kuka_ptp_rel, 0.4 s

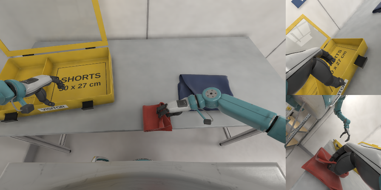R joints 35 45 -65 90 124 -47 -94, 358 -94 37, -3 48 -88, -4 88 48, 7, tips 17 38 123, 21 60 125, 4 60 124. L joints -28 82 11 131 42 -43 43, 395 351 162, 8 -1 -100, -98 19 -8, 63, tips 15 -8 125, 21 -85 126, 4 -86 125. Torso joints 362. Base. Head 0 58. Camera 119 0 604, 53 0 -85, 0 -100 0

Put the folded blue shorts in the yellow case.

R: PTP_REL {A1 4.89, A2 2.02, A3 -4.35, A4 5.29, A5 -7.27, A6 2.66, A7 10.40}
R: GRIP(43.9)
R: SET_thumb({thumb_x 0.1, thumb_y -12.1, thumb_z 0.3})
R: SET_index({index_x 0.3, index_y 12.0, index_z 0.2})
R: SET_middle({middle_x -0.6, middle_y 11.8, middle_z 0.3})
L: PTP_REL {A1 -0.04, A2 -0.03, A3 0.06, A4 0.00, A5 0.02, A6 -0.01, A7 -0.04}
L: GRIP(63.2)
